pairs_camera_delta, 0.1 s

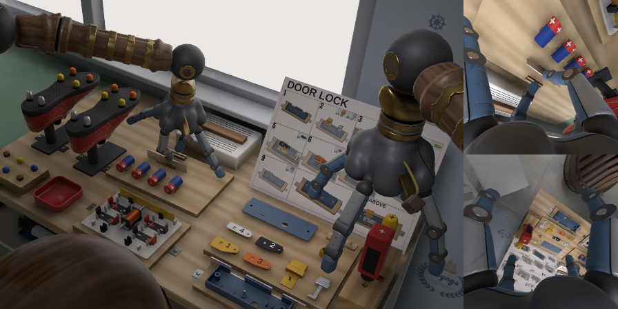R 218 110 845, -5 79 61, -71 -45 54, 195, tips 0 -110 179, 109 0 179, 0 109 179, -109 0 179. L -150 -10 1424, -17 71 69, -52 53 -67, 19, tips 0 19 179, 143 0 161, 0 -20 179, -146 0 157. Base. Camera 936, 5 -79 -61

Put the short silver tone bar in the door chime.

R: position x=+0 y=+0 z=+0 rotation rx=-0.1 ry=+0.0 rz=+0.0 | L: position x=-1 y=+14 z=+11 grip=-10 thumb thumb_x=+0 thumb_y=-6 thumb_z=+0 index index_x=+3 index_y=+0 index_z=-3 middle middle_x=+0 middle_y=+6 middle_z=+0 ring ring_x=+0 ring_y=+0 ring_z=+0 | base forward=+0 left=+0 turn_left=+0.0
